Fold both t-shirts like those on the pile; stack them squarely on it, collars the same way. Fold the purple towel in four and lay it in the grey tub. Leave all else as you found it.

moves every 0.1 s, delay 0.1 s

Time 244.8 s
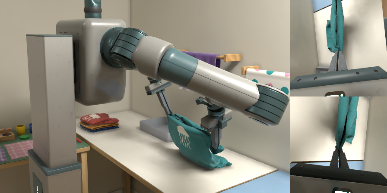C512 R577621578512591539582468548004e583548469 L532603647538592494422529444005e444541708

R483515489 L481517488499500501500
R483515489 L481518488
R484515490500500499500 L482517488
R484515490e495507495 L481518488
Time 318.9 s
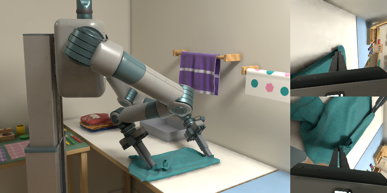C512 R510649594555581479576441472006e535564560 L582652628542567438537426444003e477592704

R499497500500500500508
R499497500
R498497500
hold
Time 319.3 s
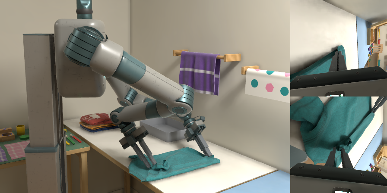C512 R510649594555581479576441472022e535564560 L582652628542567438537426444003e477592704

hold
hold
hold
R497496500
R494492501501500500503
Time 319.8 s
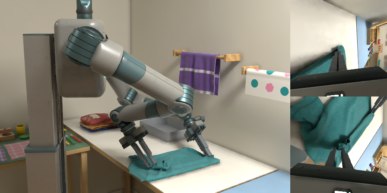C512 R510648594555581479576441472022e535564560 L582652628542567438537426444003e477592704

R489486503
R487483504500501500503
R487482506501503501500
R489483506502505502500
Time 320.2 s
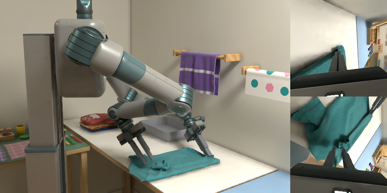C512 R506644596555581480576442471029e534564562 L582652628542567438537426444003e477592704

R493486505503509505500
R496489504504512507503e506497491
R499491504505515508500e509496487
R501492505505515508500e511490488
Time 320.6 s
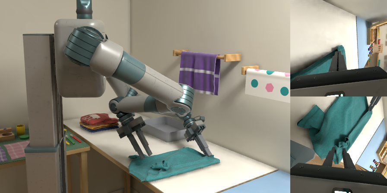C512 R504639598547585477576448461032e535564561 L582652628542567438537426444003e477592704

R503494506505515509500e513484490
R504495506505514509500e514479492
R505497505505513507500e512484490
R504498503504510505503
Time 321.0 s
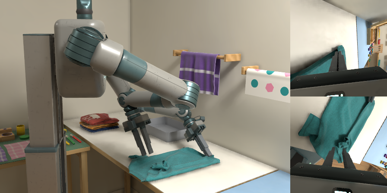C512 R505637600534591475572458445032e539559558 L582652628542567438537426444003e477592704

R503499502503506503500
hold
hold
R499499499500500500500
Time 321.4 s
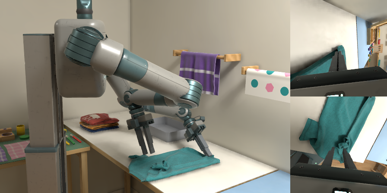C512 R506637601528593476569463438035e541557555 L582652628542567438537426444003e477592704

hold
R499499499
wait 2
R500500499499498498500
R501502499498495496497
R502503499496491493500
R502504498495489491500
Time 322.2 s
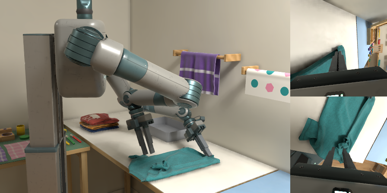C512 R507637601531592475570461440032e540557556 L582652628542567438537426444003e477592704

R502505498494487490500
R502505498494487490500
R503505498494487490500
R503505498494487490500
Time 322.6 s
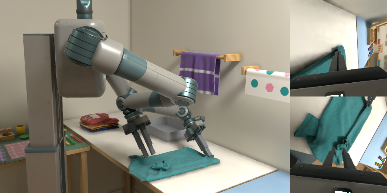C512 R508639601544586475573449454032e538557563 L582652628542567438537426444003e477592704

R503505498494487489500
R503505498494487489500
R502504499495489491500
R502503499496492493500e492505509
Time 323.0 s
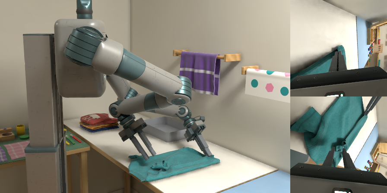C512 R509641600558578477571437469032e533558571 L582652628542567438537426444003e477592704

R501501499498495496500
hold
hold
hold
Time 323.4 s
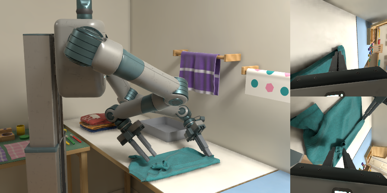C512 R510642600565573479569432477032e531559573 L582652628542567438537426444003e477592704

R502503498
R505507496
R507511495500501500500e503506490
R508512495e503510486
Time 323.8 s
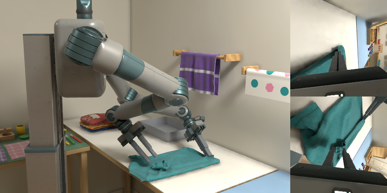C512 R511644600565573479569432477032e531559573 L582652628542567438537426444003e477592704

R508511495e503512484
R508510495e503510485
R505506497e502507489
R502503498
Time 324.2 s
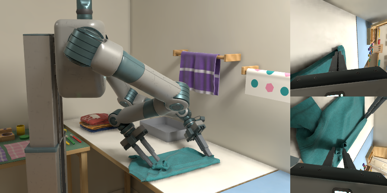C512 R514648598565573478569432477032e532563568 L582652628542567438537426444003e477593704

hold
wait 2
R500499499
R501499499500500500497
R502499499
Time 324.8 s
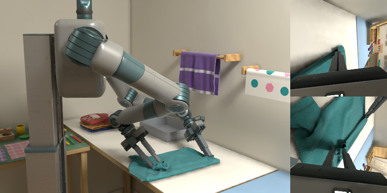C512 R514649598565573478569432477032e532564567 L582652628542567438537426444003e477592704

R502500498
R503500498
R503500498
R503500498
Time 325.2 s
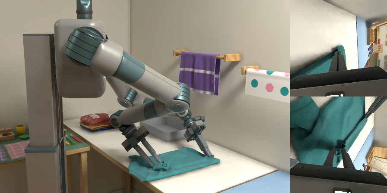C512 R516649598565573478569432477029e532564566 L582652628542567438537426444003e477592704

R502500498
R502501498500500500497
R502501498501500500490
R502501497501500500490
